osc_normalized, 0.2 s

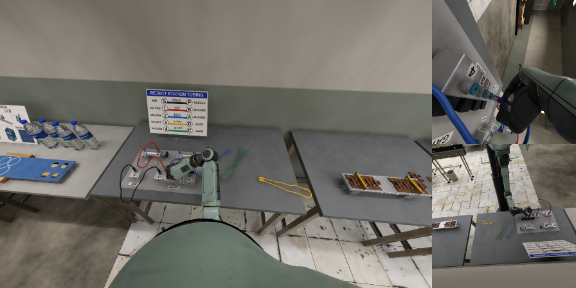R 600 113 95, 66 55 -52, -64 77 0, 0, tips 22 42 128, 25 67 130, 8 54 76, -14 52 67. Base. Head -15 48. Camera 106 -20 799, 65 -17 -74, -26 -97 0

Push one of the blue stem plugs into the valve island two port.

[0.002, 0.001, -0.001, 0.000, 0.000, 0.000, 0.99, 0.000, 0.000, 0.000, 0.000, 0.000, 0.000, 0.000, 0.000, 0.000, 0.000, 0.000, 0.000, 0.000, 0.000, 0.000, 0.000, 0.000]
